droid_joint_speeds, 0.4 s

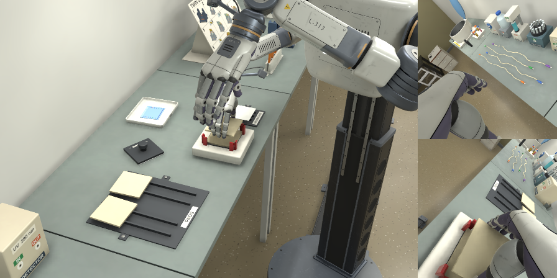R joints -60 12 35 135 63 -53 -46, 195 -346 94, 4 1 -100, 93 36 4, 96, tips 15 -12 123, 21 103 125, 4 101 125, -13 101 121, -28 97 106. L joints 99 10 -69 78 60 -98 60, 625 -14 517, 0 0 -100, -100 0 0, 96, tips 15 12 123, 21 -106 124, 4 -106 125, -13 -107 122, -28 -104 102. Torso joints 857. Base. Camera 1282 550 1051, -60 -54 -58, -66 75 -2

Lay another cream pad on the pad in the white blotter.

[0.06, -0.02, -0.12, -0.17, -0.03, 0.10, -0.12, 0.13, 0.003, 0.001, 0.001, -0.002, 0.003, -0.002, 0.002, -0.002, 0.002, 0.000, 0.000, 0.000, 0.000, 0.000, 0.000, 0.00, 0.00, 0.00, 0.00, 0.00, 0.00, 0.00, 0.00, 0.000, 0.000, 0.000, 0.000, 0.000, 0.000, 0.000, 0.000, 0.000, 0.000, 0.000, 0.000, 0.000, 0.000, 0.000, 0.000, 0.000, 0.000, 0.000]
